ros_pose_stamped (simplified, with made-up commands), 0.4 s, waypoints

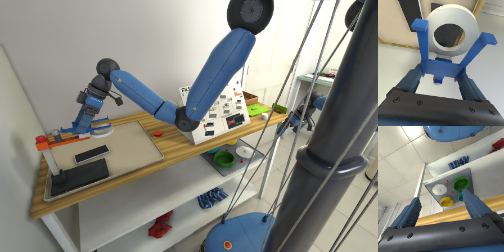R 226 -211 41, 35 1 -94, 0 100 0, 94. L 256 733 230, -13 59 -80, -98 -22 0, 80. Base. Camera -391 513 538, 83 -24 -50, -29 -96 -1
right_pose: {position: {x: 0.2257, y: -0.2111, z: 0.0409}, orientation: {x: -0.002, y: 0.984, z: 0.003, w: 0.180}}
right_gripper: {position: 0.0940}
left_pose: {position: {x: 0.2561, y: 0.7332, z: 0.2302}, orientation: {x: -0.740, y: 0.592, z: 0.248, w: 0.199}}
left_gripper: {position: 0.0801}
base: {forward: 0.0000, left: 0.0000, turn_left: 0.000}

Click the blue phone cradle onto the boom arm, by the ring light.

right_pose: {position: {x: 0.2263, y: -0.2083, z: 0.0416}, orientation: {x: -0.002, y: 0.984, z: 0.001, w: 0.180}}
left_pose: {position: {x: 0.2553, y: 0.7373, z: 0.2149}, orientation: {x: -0.739, y: 0.593, z: 0.251, w: 0.196}}
left_gripper: {position: 0.0702}
base: {forward: 0.0001, left: 0.0002, turn_left: 0.000}
